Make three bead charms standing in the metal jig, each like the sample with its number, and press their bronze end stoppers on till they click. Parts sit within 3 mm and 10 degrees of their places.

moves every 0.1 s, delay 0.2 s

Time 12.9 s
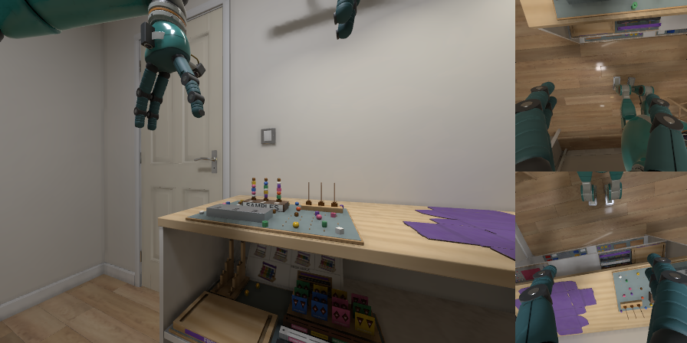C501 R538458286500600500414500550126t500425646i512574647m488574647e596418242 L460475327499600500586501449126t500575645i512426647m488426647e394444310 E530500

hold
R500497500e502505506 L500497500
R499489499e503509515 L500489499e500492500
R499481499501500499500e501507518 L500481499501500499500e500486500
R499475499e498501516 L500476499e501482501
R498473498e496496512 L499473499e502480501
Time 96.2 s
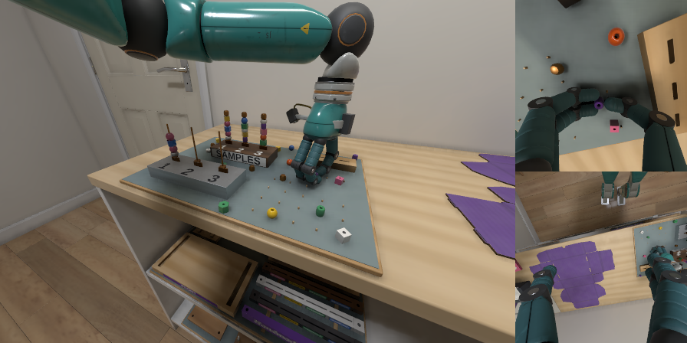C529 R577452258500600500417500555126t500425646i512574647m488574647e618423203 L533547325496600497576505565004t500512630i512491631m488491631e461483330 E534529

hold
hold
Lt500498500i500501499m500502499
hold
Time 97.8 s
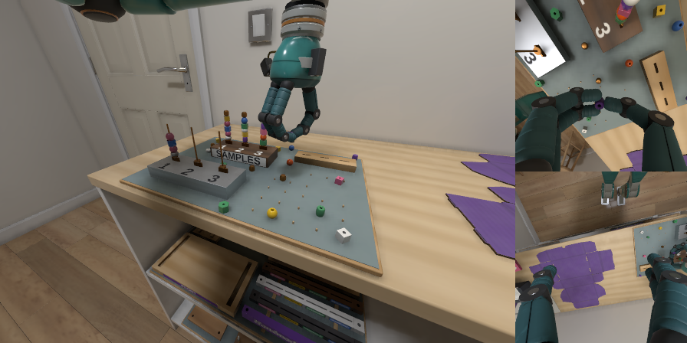C529 R577452258500600500417500555126t500425646i512574647m488574647e618423203 L512524325496600497584505555002t500512630i512493630m488492631e437468332 E534529

L447485502500507500500
L447486501500507501500
L450488501500507501500
L461492501499506500500
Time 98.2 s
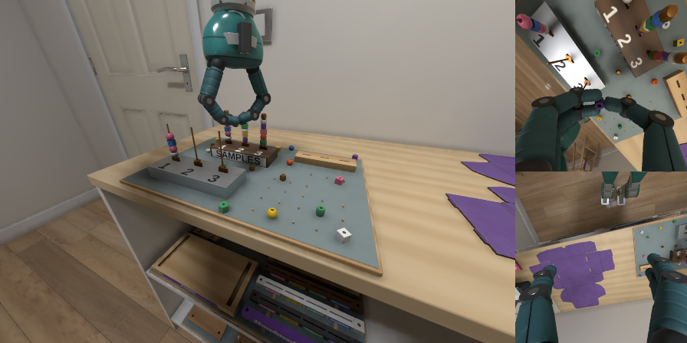C529 R577452258500600500417500555126t500425646i512574647m488574647e618423203 L488518325496600498589505545002t500512630i512493630m488492631e414458323 E534529

L475497501499504500500
L488500501
hold
hold
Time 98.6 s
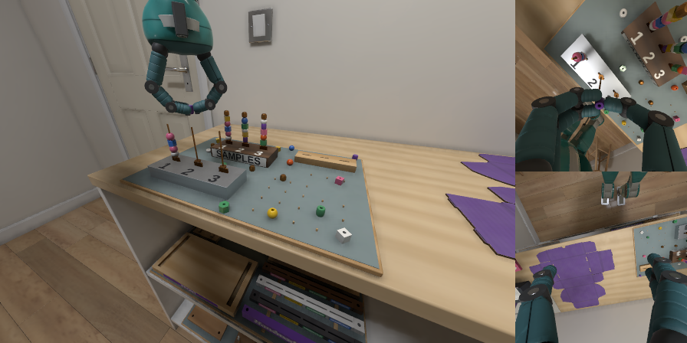C529 R577452258500600500417500555126t500425646i512574647m488574647e618423203 L473515325495600498592505538002t500512630i512493630m488492631e403451315 E534529

hold
L502505501
L503511503500500499500
L502512502
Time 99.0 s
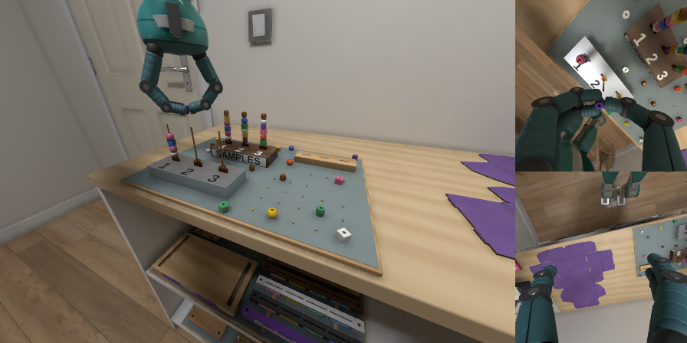C529 R577452258500600500417500555126t500425646i512574647m488574647e618423203 L473515326495600498592505538002t500512630i512493630m488492631e403452316 E534529

L501510501
L500507500
L500504500
hold
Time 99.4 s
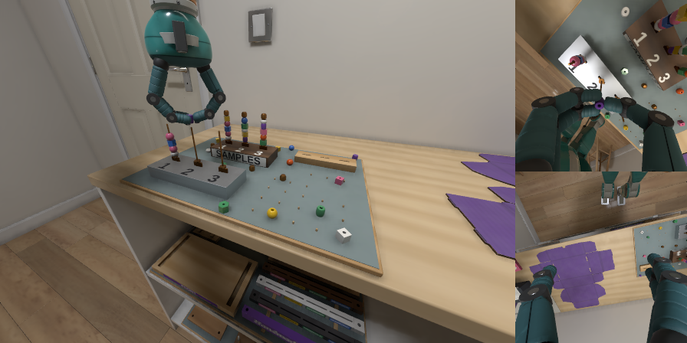C529 R577452258500600500417500555126t500425646i512574647m488574647e618423203 L474520326496600497592505538002t500512630i512493630m488492631e403454316 E534529

hold
hold
L500501500
Lt500498498i500501500
L500502500
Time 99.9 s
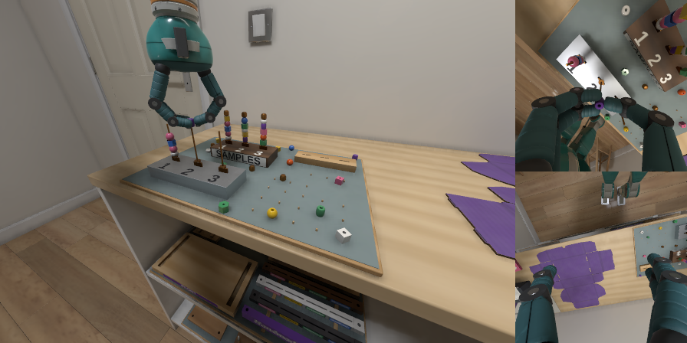C529 R577452258500600500417500555126t500425646i512574647m488574647e618423203 L474521326496600498592504538002t500512630i512493630m488492631e403454316 E534529

L500502500
L500503500
L500504500
L500511500
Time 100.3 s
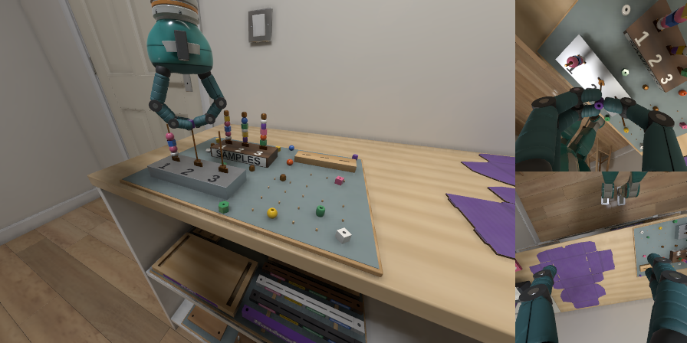C529 R577452258500600500417500555126t500425646i512574647m488574647e618423203 L474522326496600498592505538002t500511629i512493631m488492631e403454316 E534529

L500518500e501503502
L500522501
L499522501
L499522500
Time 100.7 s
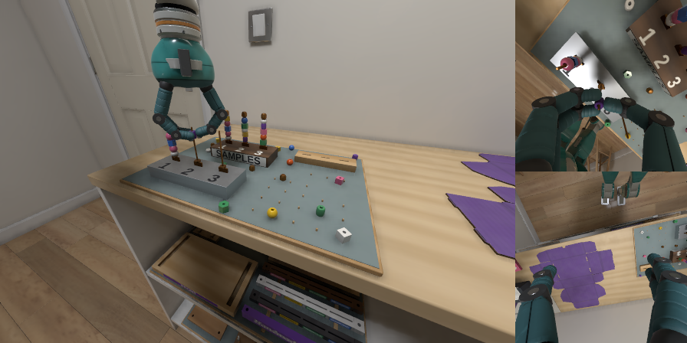C529 R577452258500600500417500555126t500425646i512574647m488574647e618423203 L474529326496600497592505538002t500511629i512493631m488492631e404456317 E534529

L500520500
L500513500
L500506500t500499500
Li500501500m500501500
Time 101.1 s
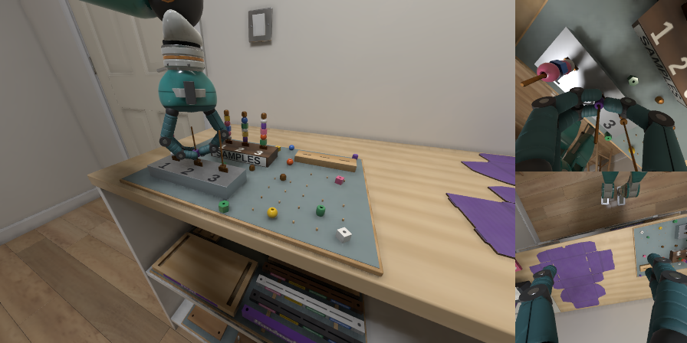C529 R577451258500600500417500555126t500425646i512574647m488574647e618423203 L474537326496600497592505538002t500511629i512493631m488492631e405460318 E534529

Lt500501500i500499500m500499500
L500500500t500502500i500498500m500498500
Lt500504500i500496500m500496500
Lt500505500i500495500m500495500
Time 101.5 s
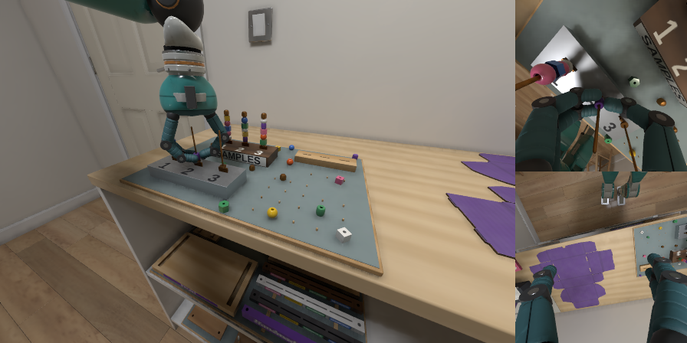C529 R577451258500600500417500555126t500425646i512574647m488574647e618423203 L474537326496600497592504538004t500512629i512492631m488491631e405460318 E534529

Li500492500m500493500
Lt500501500m500494499
Li500497499m500497499
hold
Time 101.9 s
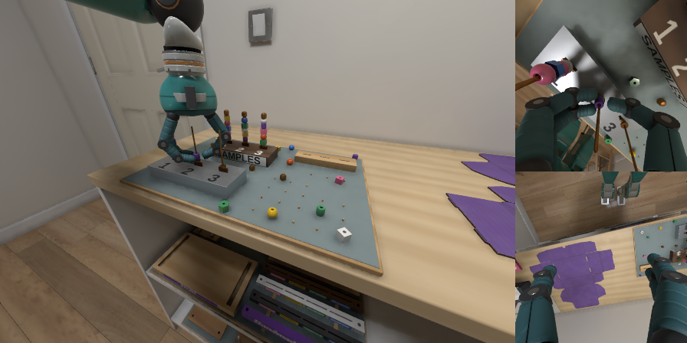C529 R577451258500600500417500555126t500425646i512574647m488574647e618423203 L474537326496600497592504538015t500517629i512485631m488485631e405460318 E534529

Lm500501500
hold
Lt500501500
hold
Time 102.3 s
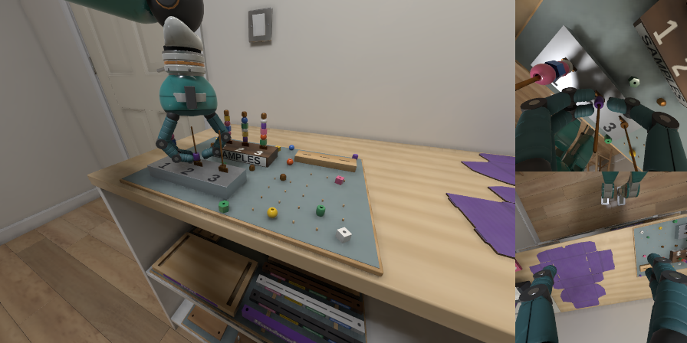C529 R577451258500600500417500555126t500425646i512574647m488574647e618423203 L474537326496600497592504538015t500516629i512484630m488484630e405460318 E534529

hold
hold
hold
hold
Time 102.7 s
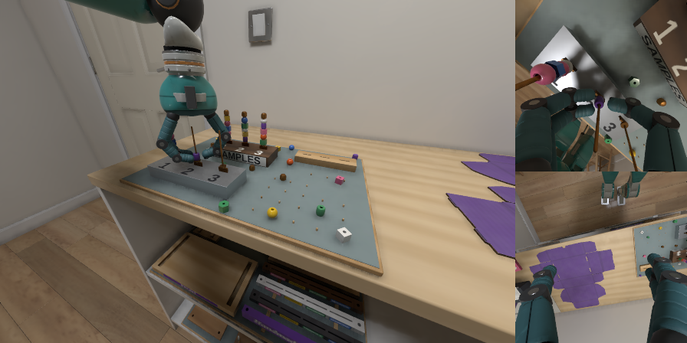C529 R577451258500600500417500555126t500425646i512574647m488574647e618423203 L474537326496600497592504538016t500517629i512484630m488484630e405460318 E534529

L500486500
L500471501
L500458502500504500500
L500451505500508500500
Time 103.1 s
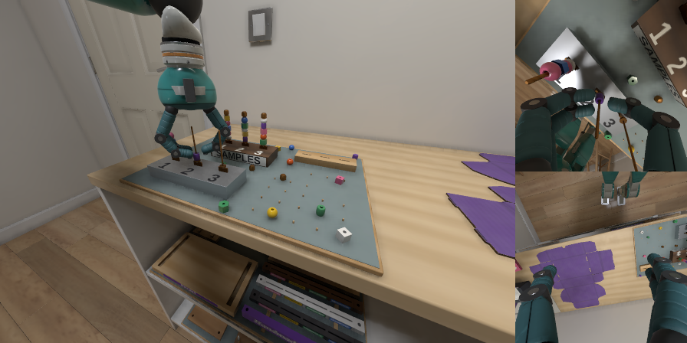C529 R577451258500600500417500555126t500425646i512574647m488574647e618423203 L474531327496600498592504538016t500517629i512484630m488485630e404457317 E534529

L500456516500512500500
L499468529500514500500
L499482542500516500500
L499493551500518501500
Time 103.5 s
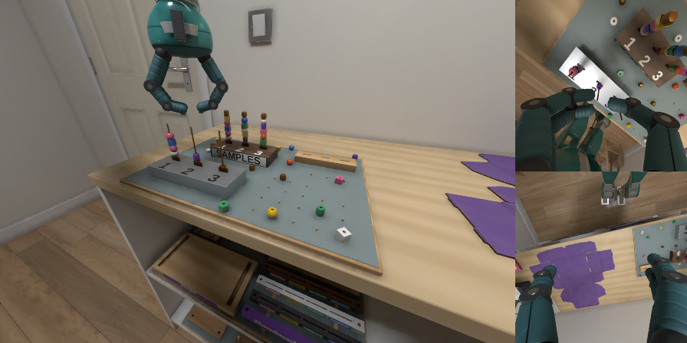C529 R577451258500600500417500555126t500425646i512574647m488574647e618423203 L474513334496600499597504522016t500517629i512484630m488485630e404452317 E534529

L499499556501518501500e516508512
L498501558501518500500
L498502557501519500500
L498507554501518500500
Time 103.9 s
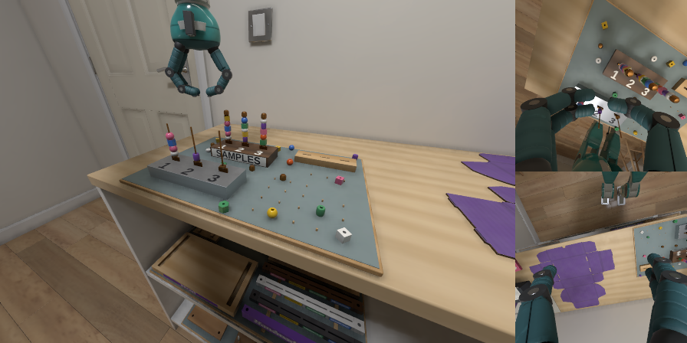C529 R577451258500600500417500555126t500425646i512574647m488574647e618422203 L473510358495600499600505495016t500517629i512484630m488485630e411456322 E534529

L499517545502517500500
L499529534502515500500
L499542520502512501500
L499550509502509501500
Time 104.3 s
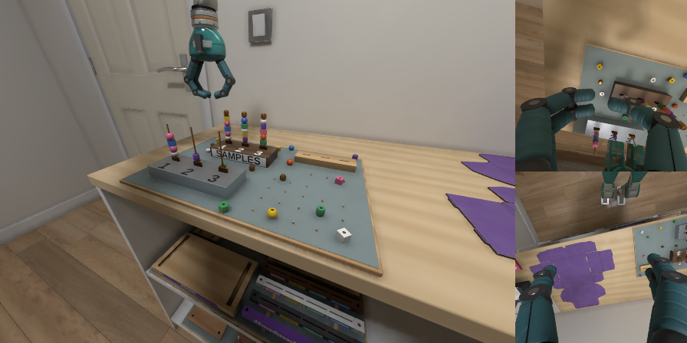C529 R577452258500600500417500555126t500425646i512574647m488574647e618423203 L472517377496600500595504470016t500517629i512484630m488485630e420462327 E534529

L500546503501505500500
L500535501
L500519500
hold
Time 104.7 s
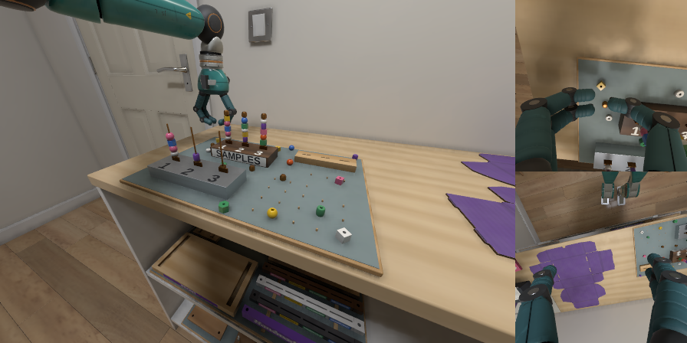C529 R577452258500600500417500555126t500425646i512574647m488574647e618423203 L472536380495600501592505462016t500517629i512484630m488485630e422470327 E534529

hold
hold
L499508500
L499515500
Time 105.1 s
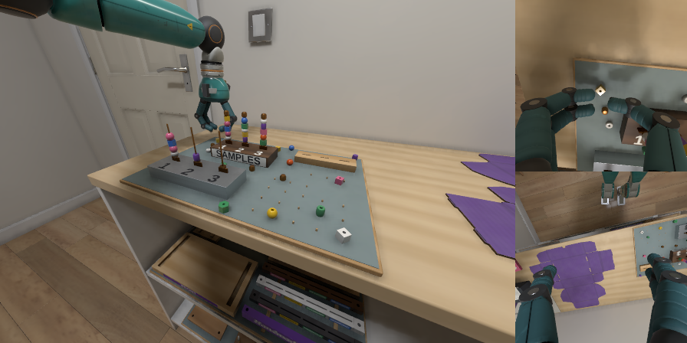C529 R577452258500600500417500555126t500425646i512574647m488574647e618423203 L472538380495600502592505462016t500517629i512484630m488485630e422471327 E534529

L500519500
L501519500
L500515499
L500508500
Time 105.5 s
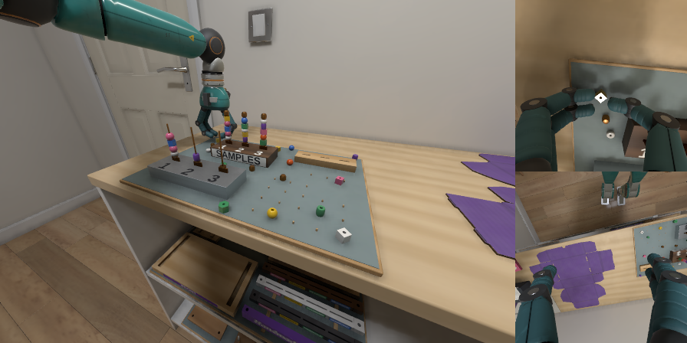C529 R577452258500600500417500555126t500425646i512574647m488574647e618423203 L472545380495600502592505462016t500517629i512484630m488485630e423474327 E534529

hold
Lt500500501
Lt500497501i500504500m500504500
Lt500496501m500505500
Li500504500
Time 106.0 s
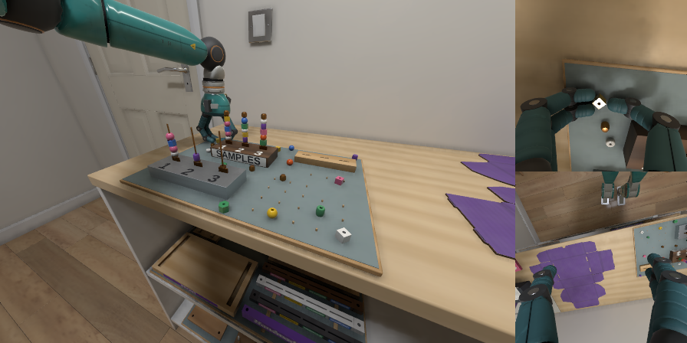C529 R577452258500600500417500555126t500425646i512574647m488574647e618423203 L472547380495600502592505462015t500516628i512484630m488485630e423475327 E534529

Lt500497501i500504500m500505500
Lt500500501i500505500m500505500
Lt500502500i500499500m500505500
Lt500500499i500500499m500500499
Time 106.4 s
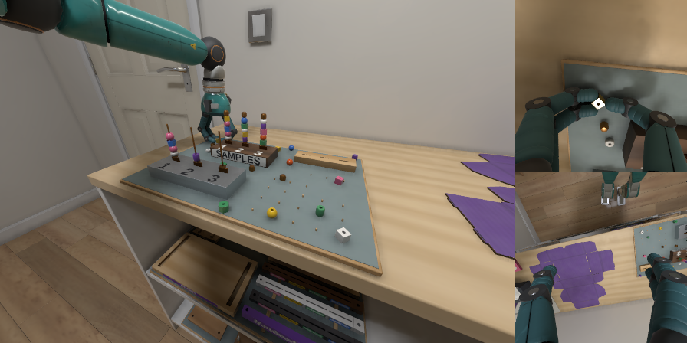C529 R577452258500600500417500555126t500425646i512574647m488574647e618423203 L472547380496600502592505462007t500513629i512489631m488490631e423475327 E534529

Li500500499
Lt500498500i500502500m500499500
Li500501500
hold
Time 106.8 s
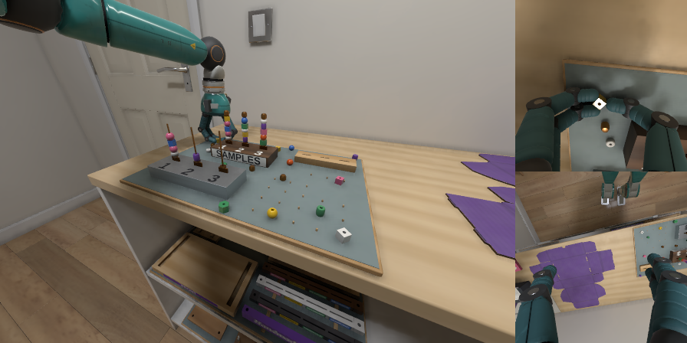C529 R577452258500600500417500555126t500425646i512574647m488574647e618423203 L472547380496600502592505462008t500514628i512489630m488491630e423475327 E534529

hold
L499498500m500501500
L499491500
L500477501
L500463500500499500500
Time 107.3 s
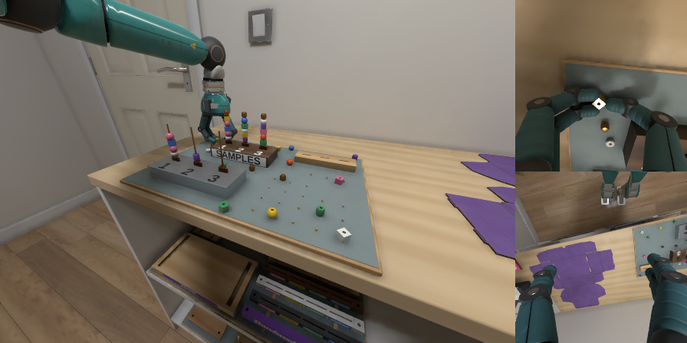C529 R577452258500600500417500555126t500425646i512574647m488574647e618423203 L472546380495600502592505462007t500514629i512489630m488491630e422474327 E534529

L500453497500495500500
L500448492500489500500
L501455480499485500500
L501466466499483500500
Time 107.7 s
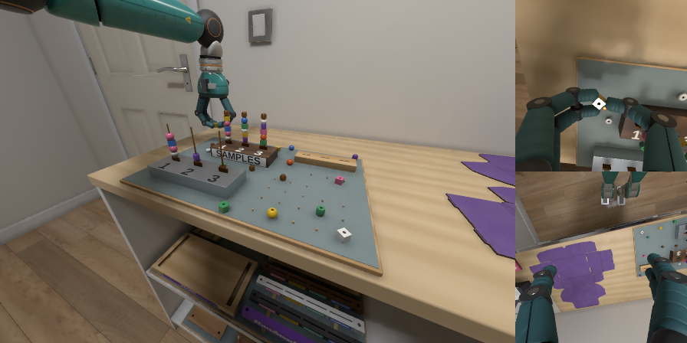C529 R577452258500600500417500555126t500425646i512574647m488574647e618423203 L472529379495600502594505467007t500514629i512489630m488492630e420466327 E534529

L501480454499481501500
L501490445499480501500e476483486
L501495442499479500500
L501496442499479500500
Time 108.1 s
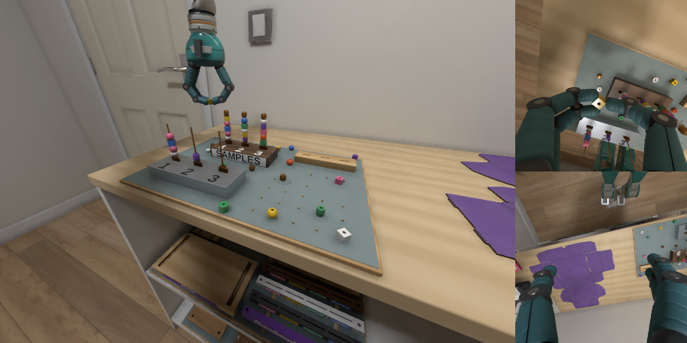C529 R577452258500600500417500555126t500425646i512574647m488574647e618423203 L472516362494600501600506494007t500514629i512489630m488492630e411458322 E534529

L501497441498479500500
L501497444498480500500
L501500456499484500500
L501503470499489500500i500502499
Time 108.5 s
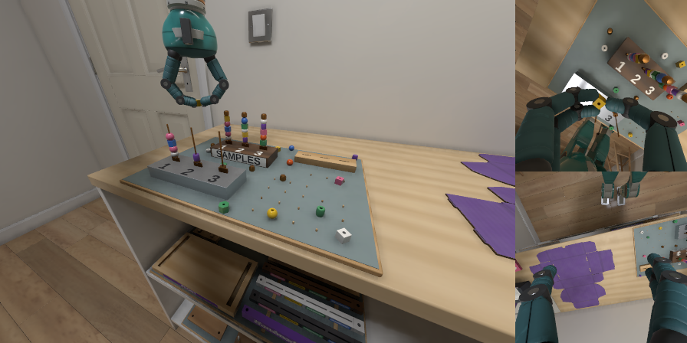C529 R577452258500600500417500555126t500425646i512574647m488574647e618423203 L473514337495600499597505525007t500514629i512489630m488492630e404452316 E534529

L501503484
hold
L500500500
hold
